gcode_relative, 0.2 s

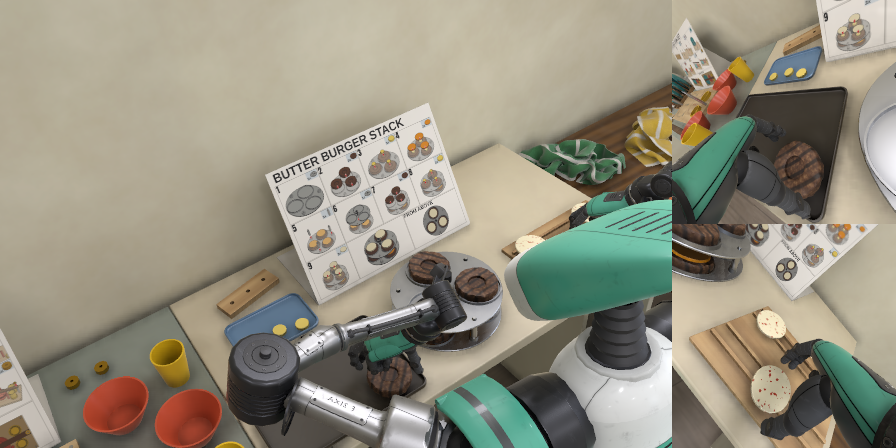R 436 -380 48, 0 0 -100, 91 42 0, 80, tips 15 -1 124, 23 94 126, 6 94 126, -10 40 66, -21 39 59. L 395 159 47, 1 -1 -100, -65 -76 0, 94, tips 15 8 124, 23 -102 126, 6 -101 125, -10 -40 66, -22 -39 59. Base. Camera -290 501 1038, 71 -29 -64, -46 -88 -11

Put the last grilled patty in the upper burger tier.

T1 G91 G1 X0.0 Y0.0 Z0.0 A0.0 B0.0 C0.0 S79.5
T2 G91 G1 X-0.4 Y0.5 Z-0.9 A0.4 B0.1 C0.1 S94.2
